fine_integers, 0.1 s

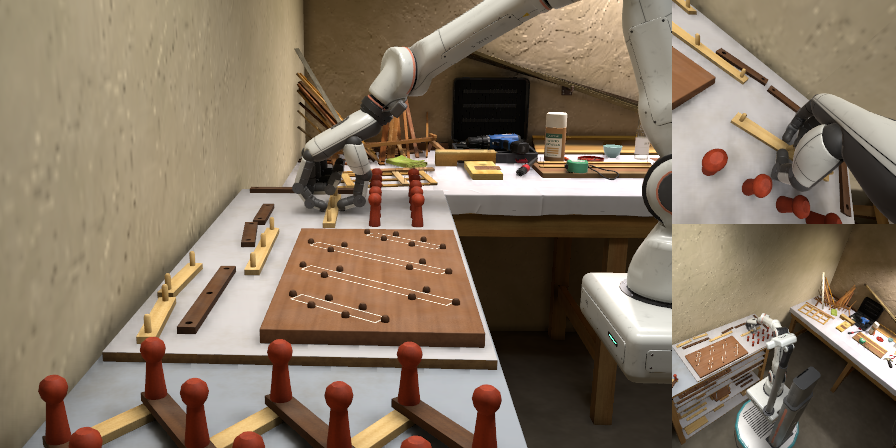R 632 -191 14, 0 -1 -100, 100 1 0, 5, tips 25 47 155, 25 84 157, 9 61 105, -14 57 94, -30 56 85. Base. Camera 543 1243 363, 5 -97 -25, -100 -5 -1
63161,-19074,1436,22109,22225,-48,480,2453,4682,15474,2523,8440,15692,889,6145,10519,-1410,5689,9377,-2996,5556,8471,0,0,0

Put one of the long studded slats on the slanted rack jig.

63113,-19075,1284,22106,22229,-55,0,2503,5234,15167,2672,7901,15344,889,6145,10170,-1410,5689,9077,-2996,5556,8221,-10,-3,1
